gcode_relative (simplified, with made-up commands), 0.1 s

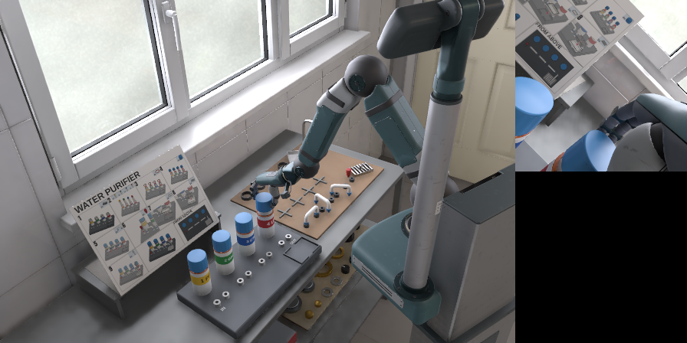R 533 217 176, 18 7 -98, 90 39 20, 49, tips 15 15 124, 22 80 125, 4 79 125. Base. Camera -570 822 1166, 72 -39 -57, -51 -86 -6

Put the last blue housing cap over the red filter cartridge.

G91 G1 X-0.3 Y0.7 Z0.0 A0.0 B0.0 C0.0 S34.1
